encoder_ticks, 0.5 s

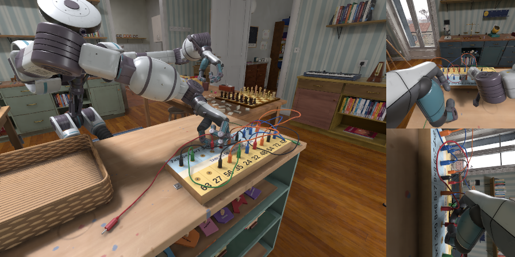R joints 136 7 -117 80 42 -83 53, 935 9 61, 28 -72 -64, 95 29 9, 0, tips 25 43 133, 27 69 136, 9 56 79. L joints 132 70 -84 111 88 -55 53, 759 266 226, 0 -47 -88, -100 0 0, 11, tips 24 -35 133, 26 -81 135, 8 -54 93. Torso joints 280. Camera 1193 -467 372, -53 74 -41, 82 58 -2
3598,2132,714,2957,2526,1108,2650,0,25,43,133,27,69,136,9,56,79,3550,2846,1093,3308,3053,1418,2646,11,24,-35,133,26,-81,135,8,-54,93,280

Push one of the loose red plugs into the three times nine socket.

3589,2131,711,2952,2519,1112,2653,1,26,54,128,29,58,130,9,55,79,3549,2845,1092,3307,3053,1418,2645,12,24,-35,134,26,-80,135,8,-54,93,280
